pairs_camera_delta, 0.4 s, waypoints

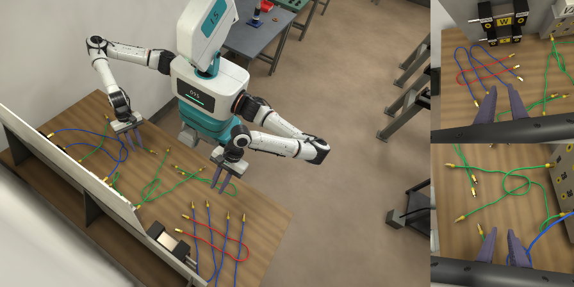R -375 17 1139, 10 76 64, -80 45 -41, 26. L 8 173 925, -29 76 58, -83 -50 25, 26. Base. Camera 1095, 9 -57 -82

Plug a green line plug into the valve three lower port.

R: position x=+26 y=-9 z=+83 rotation rx=+3.2 ry=-16.6 rz=-23.7 | L: position x=+0 y=+0 z=+0 rotation rx=+0.0 ry=+0.0 rz=-0.1 | base forward=+0 left=+0 turn_left=+0.0
